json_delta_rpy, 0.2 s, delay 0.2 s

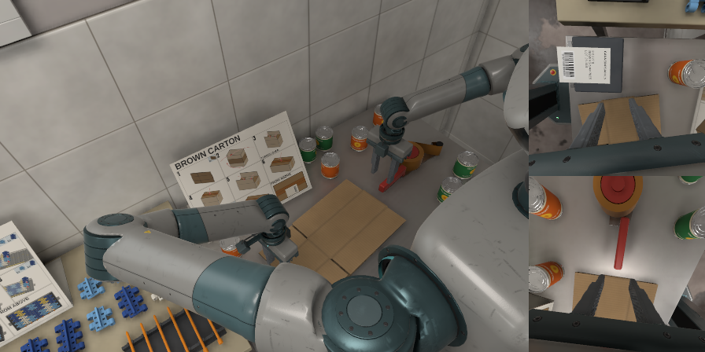R 517 -287 117, 0 0 -100, -98 -17 0, 50. L 434 173 117, 0 0 -100, 98 18 0, 50. Base. Camera -12 377 1077, 59 -27 -76, -52 -85 -10

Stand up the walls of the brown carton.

{"right": {"position": {"x": -2.4, "y": 2.0, "z": -37.3}, "rotation": {"roll": 0.1, "pitch": 0.0, "yaw": -0.3}}, "left": {"position": {"x": -0.8, "y": 1.1, "z": -37.1}}}
